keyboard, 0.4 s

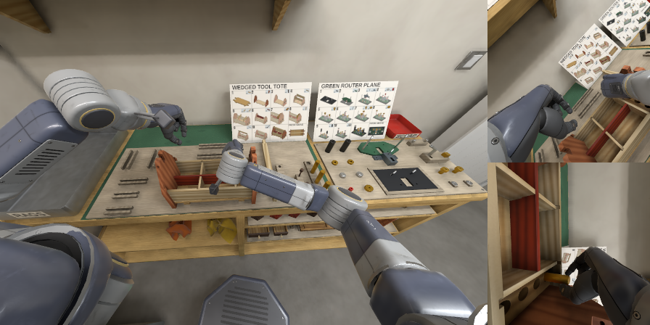R -8 477 438, 50 74 46, -64 -5 77, 11, tips 15 28 124, 15 63 126, 7 45 62, -10 43 56, -22 41 51. L -183 310 369, 5 98 17, -28 18 -94, 5, tips 15 -32 124, 16 -62 126, 6 -43 74, -10 -41 66, -21 -39 60. Base. Head 9 49. Camera 622, 0 75 66, 100 0 0

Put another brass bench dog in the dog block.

R> z4 index 0 2 0 middle 0 -1 7 ring 0 -2 5 little 1 -2 4
